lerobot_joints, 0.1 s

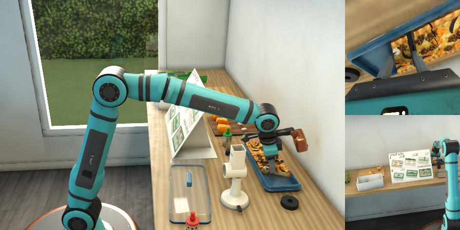R joints -26 12 94 8 60 0, 734 362 39, 17 21 -96, -40 91 13, 50. Base. Camera 899 -770 761, -43 80 -43, 88 48 1
{"j1.pos": -26.4, "j2.pos": 11.7, "j3.pos": 94.0, "j4.pos": 7.5, "j5.pos": 59.8, "j6.pos": 0.3, "grip.pos": 46, "forward.pos": 0.0, "left.pos": 0.0, "turn_left.pos": 0.0}

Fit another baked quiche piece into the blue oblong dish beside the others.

{"j1.pos": -24.3, "j2.pos": 11.6, "j3.pos": 94.4, "j4.pos": 16.9, "j5.pos": 60.2, "j6.pos": -6.6, "grip.pos": 46, "forward.pos": 0.0, "left.pos": 0.1, "turn_left.pos": 0.0}
